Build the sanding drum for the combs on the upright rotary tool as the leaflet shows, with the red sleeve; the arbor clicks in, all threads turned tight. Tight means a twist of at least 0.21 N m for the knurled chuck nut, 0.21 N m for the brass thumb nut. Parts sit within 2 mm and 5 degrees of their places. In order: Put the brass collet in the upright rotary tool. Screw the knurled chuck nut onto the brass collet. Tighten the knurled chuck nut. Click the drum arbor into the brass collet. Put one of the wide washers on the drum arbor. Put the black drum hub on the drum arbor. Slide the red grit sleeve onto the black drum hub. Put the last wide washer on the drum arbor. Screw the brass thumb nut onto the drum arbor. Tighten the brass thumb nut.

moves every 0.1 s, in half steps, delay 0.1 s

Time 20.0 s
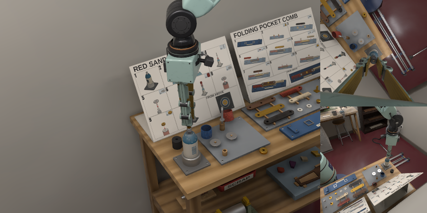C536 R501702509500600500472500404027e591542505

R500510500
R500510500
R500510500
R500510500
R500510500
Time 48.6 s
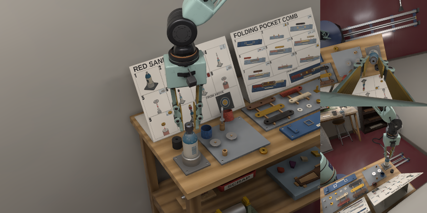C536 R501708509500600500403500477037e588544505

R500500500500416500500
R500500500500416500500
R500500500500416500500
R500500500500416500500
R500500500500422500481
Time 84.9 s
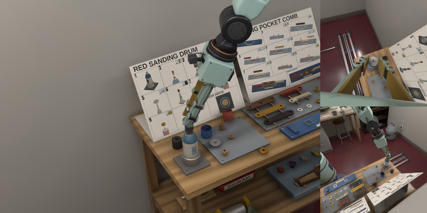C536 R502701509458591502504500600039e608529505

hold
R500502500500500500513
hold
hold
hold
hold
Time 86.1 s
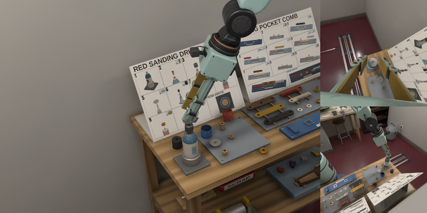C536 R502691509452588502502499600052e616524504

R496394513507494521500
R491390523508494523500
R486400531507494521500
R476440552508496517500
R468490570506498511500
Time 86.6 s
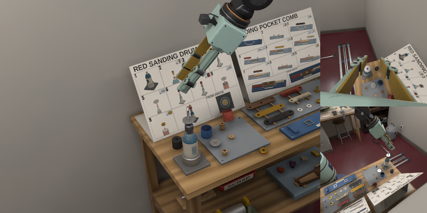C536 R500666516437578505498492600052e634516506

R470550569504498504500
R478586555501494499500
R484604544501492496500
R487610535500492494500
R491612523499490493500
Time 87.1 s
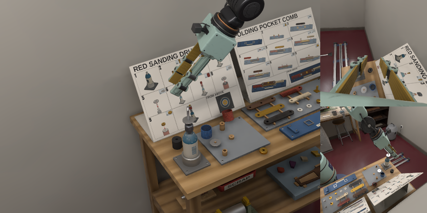C536 R494687528438579503492491599052e615525514

R494612517496490493500
R494614514494490491500
R497612508494492491500
R499610507494492491500
R499604504493494493500
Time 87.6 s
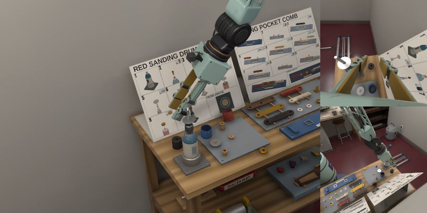C536 R493716531444583494483496599052e594541524

R499586504494494494500
R501568501496496496500
R503548500499498496500
R500538500499498496500
R500522500
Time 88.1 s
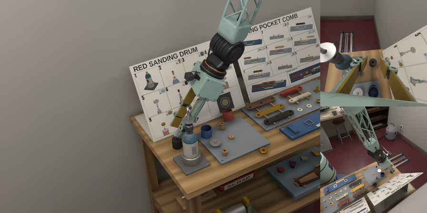C536 R492733532448585490480500598052e583553529

hold
hold
hold
hold
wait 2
R500512500
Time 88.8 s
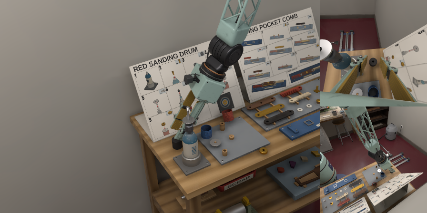C536 R493733532449585489480500598052e582553529

R497526500
R497544500
R499550501
R500544500
R500530500
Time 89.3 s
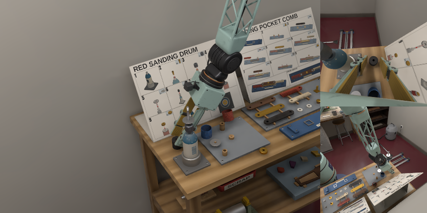C536 R492743532449585489479500598052e576561531

R501512499
R501504501
hold
R500500500500500500479
hold
hold
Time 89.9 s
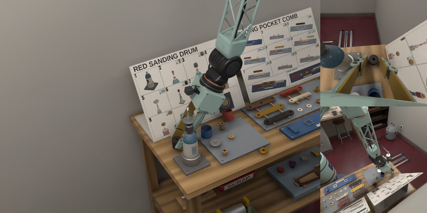C536 R492745532448585489480500598052e575562531

hold
hold
hold
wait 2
R500486500501500501500
R500468500501502501500
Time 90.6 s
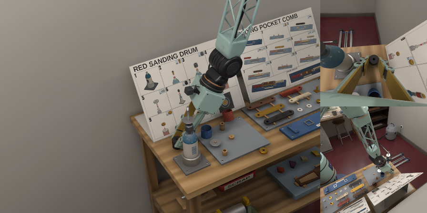C536 R492744532448585489480500598036e575561531

R501442499503504503500
R500424500506506503500
R500406497506508503500
R501396496507510504500
R503390494507512504500
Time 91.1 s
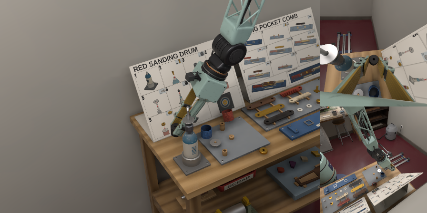C536 R492724532445583496485496599036e588547525

R504388493506514503500
R503388492503514503500
R506388489503514503500
R507390482500514503500
R510392476499514504500
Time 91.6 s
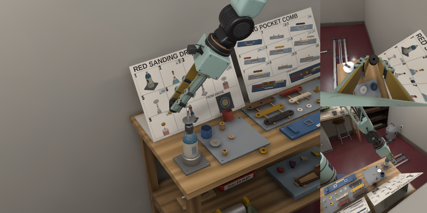C536 R494696529442582505498493600036e609529515

R513394470496512504500
R520402458494508503500
R529428441493504499500
R535460427493502496500
R532502430494498491500
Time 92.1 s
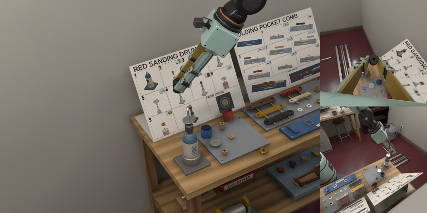C536 R500674517442581505505497600036e629518507

R527532439494498489500
R515542458494498491500
R507532476497498494500
hold
R500506494499500499500
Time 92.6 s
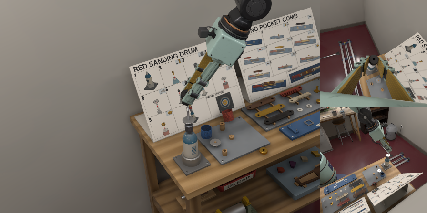C536 R504681509447585502504499600036e626519504

hold
hold
hold
hold
hold
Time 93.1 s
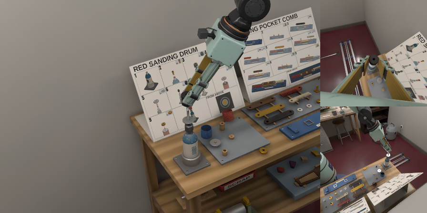C536 R504681509447585502504500600036e626519504

hold
R500502500
R500506500
R499510501
R500512503
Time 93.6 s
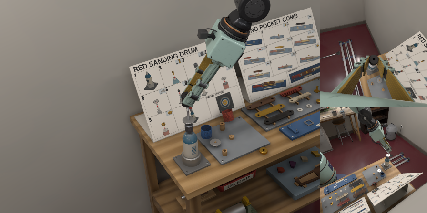C536 R504682509447585502504500600036e625520504

R500512500
R500510500
R500510500
R500512500
R500512500
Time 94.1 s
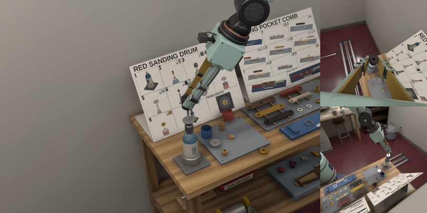C536 R504685509447585502504500600036e623521504

R500512500
R500510500
R501510501
R500512500
R500512503
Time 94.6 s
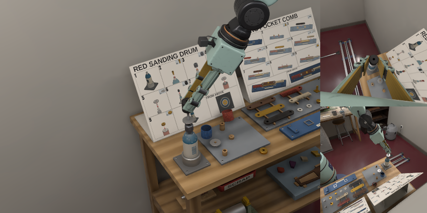C536 R504687509447585502504500600036e620522504

R500500500
hold
hold
hold
hold
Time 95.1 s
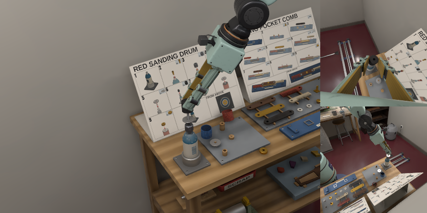C536 R504687507447585502504500600037e621522504

hold
hold
hold
R500500497
R499500499
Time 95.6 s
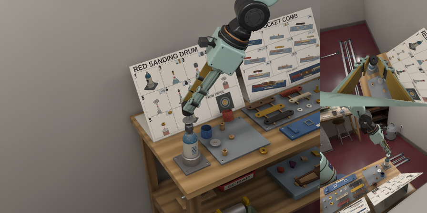C536 R504687508447585502504500600036e621522504

hold
hold
hold
hold
hold
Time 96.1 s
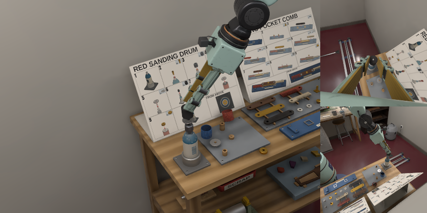C536 R505686511447585503504500600030e622521505

hold
R499496482
R503484497
R500480492
R500478494
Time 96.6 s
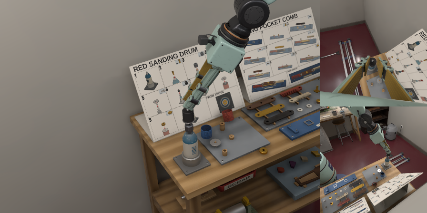C536 R504685508447585502504500600031e622521504

R500478503
R499484496
R497490497
R500496503
hold
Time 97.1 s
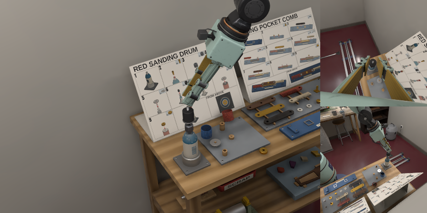C536 R504681509447585502504500600031e625520504

hold
hold
hold
hold
hold
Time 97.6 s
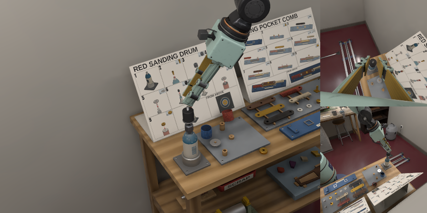C536 R504682509447585502504500600031e625520504

hold
R500500500500500500519
hold
hold
hold
R500502500
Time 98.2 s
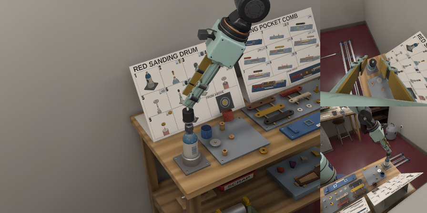C536 R504682509447585502504500600050e625520504

R499510499500500494500
R497522500499500487500
R494536500499500479500
R494544500499500473500
R496546499499498479500
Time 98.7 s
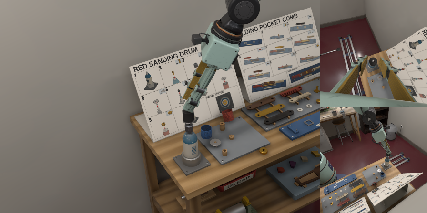C536 R503688509459591502504500600050e618523504

R500546500
R503538500
R501526499
R500512500
hold
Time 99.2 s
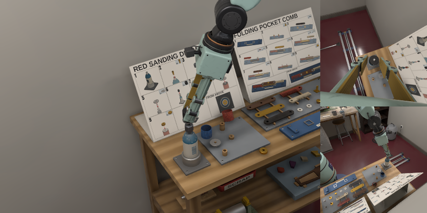C536 R503696509463593501503500600050e611527505

hold
R500500500500502500478
hold
hold
hold
hold
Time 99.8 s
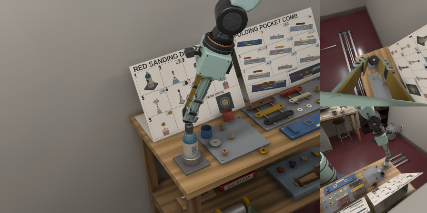C536 R503696509462593501504500600036e611527504

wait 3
R500502500
R500506500
R501508501
R500512500
R500514500
R500516500
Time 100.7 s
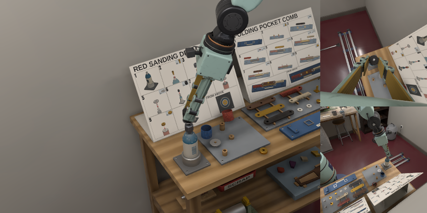C536 R503696509462592501504501600035e611527505

hold
hold
R500510500
R500506500
R500502500
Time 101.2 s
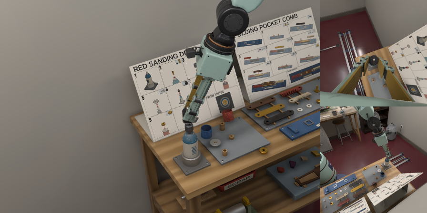C536 R503697509462592501504500600035e611528505

R503498500
hold
R500498500
hold
hold
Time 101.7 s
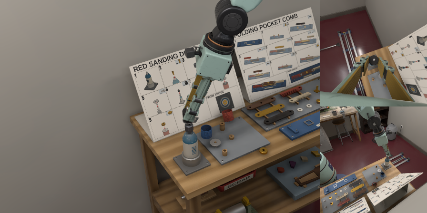C536 R503696509462593501504500600035e611527505

hold
R500500500500500500514
hold
hold
hold
hold
